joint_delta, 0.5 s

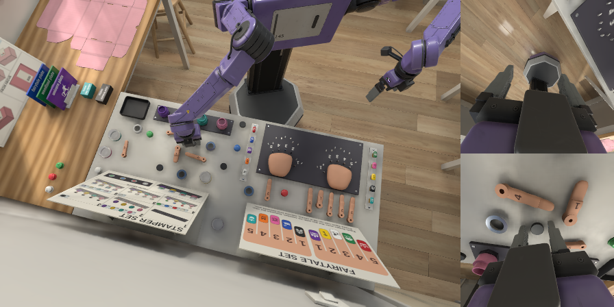R joints 123 -12 -46 107 -134 59 91, 431 -455 16, 0 0 -100, 2 -100 0, 43. L joints 152 64 38 125 82 101 -147, 400 269 165, 0 0 -100, 27 -96 0, 94. Torso joints 650. Base. Camera 793 -324 984, -29 2 -96, 14 99 -3

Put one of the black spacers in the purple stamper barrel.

R499500500500501499500457
